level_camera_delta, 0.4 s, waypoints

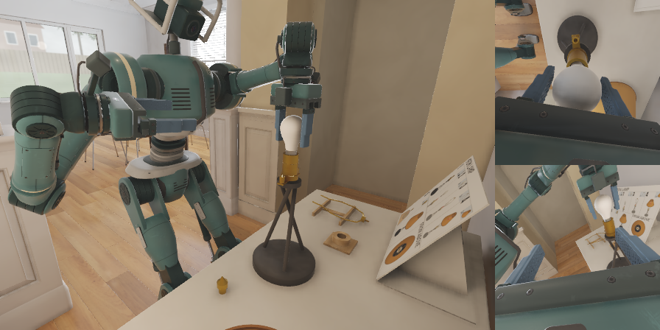R -138 63 502, 80 7 60, 58 21 -79, 110. L 104 124 577, 0 100 1, 59 0 -81, 68. Base. Camera 473, 0 31 95, 100 -2 0

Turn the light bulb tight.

L500500500500533500485 B500500500
